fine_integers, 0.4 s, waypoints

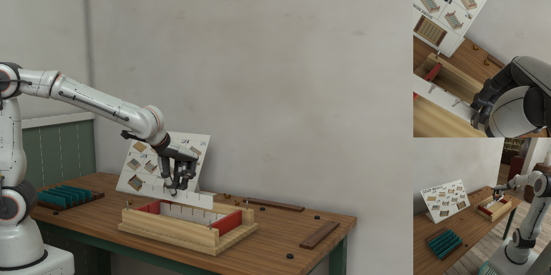R 465 -290 147, 8 2 -100, 100 -5 7, 0, tips 22 57 176, 35 75 178, 10 76 177, -14 61 80, -31 60 72. Base. Camera -674 -1200 558, 81 56 -16, 56 -83 -2
46524,-29049,14687,22428,21442,1069,0,2213,5701,17596,3475,7521,17800,1030,7632,17715,-1415,6061,7959,-3115,5957,7209,0,0,0

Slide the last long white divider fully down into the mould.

46031,-31703,12855,22439,21416,916,18,2685,8802,16290,3011,5942,17084,803,6220,16955,-1452,6070,7927,-3044,5920,7278,-1,12,1
